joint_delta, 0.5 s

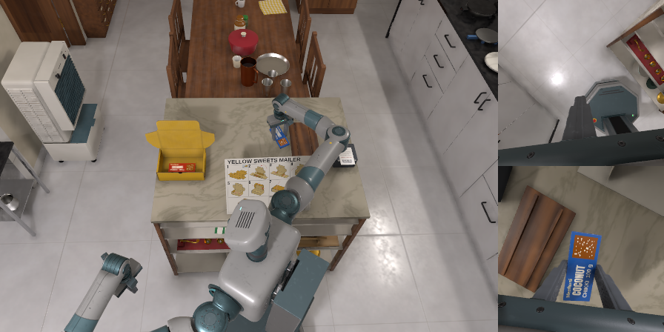R joints 96 99 -101 88 -94 86 26, 352 -776 124, -4 -5 -100, 59 81 -7, 56. L joints 94 58 -91 135 93 -90 77, 436 261 185, 0 0 -100, 0 -100 0, 0. Torso joints 751. Base. Camera -131 411 1637, 28 -50 -82, -85 -52 3

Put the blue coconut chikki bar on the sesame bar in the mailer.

R478421533632512516574488 L500500500501500500501500 B500500500
